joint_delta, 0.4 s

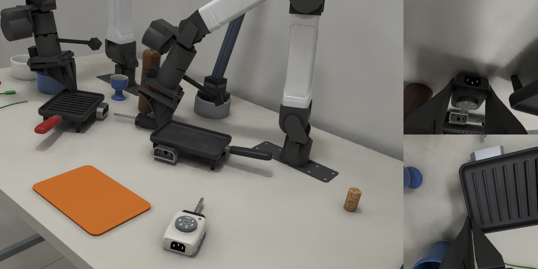R joints -1 4 120 63 80 55, 284 -240 50, -11 17 -98, 84 55 0, 4. L joints 69 6 123 30 95 11, 184 -2 18, 21 -31 -93, 84 55 1, 54. Camera 912 666 458, -72 -55 -42, -64 76 12

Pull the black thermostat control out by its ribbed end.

R500500500500500499496 L506469529437515507489
